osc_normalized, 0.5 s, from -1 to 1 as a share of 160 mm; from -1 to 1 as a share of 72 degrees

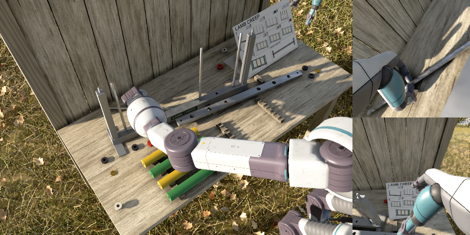R 637 -362 432, 19 42 -89, 91 -42 0, 119, tips 21 -14 152, 30 130 154, 6 130 154. L 968 333 0, 8 9 -99, -75 66 0, 0, tips 24 -45 133, 28 -71 135, 9 -54 84. Base. Camera -1 826 1326, 49 -36 -80, -63 -78 -4

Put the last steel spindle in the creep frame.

[0.000, 0.000, 0.000, 0.000, 0.000, 0.000, -1.00, 0.000, 0.000, 0.000, 0.000, 0.000, 0.000, 0.000, 0.000, 0.000, -0.001, -0.024, 0.116, 0.000, 0.000, 0.000, 1.00, 0.000, 0.000, 0.000, 0.000, 0.000, 0.000, 0.000, -0.004, -0.030, 0.000, 0.000, 0.000]
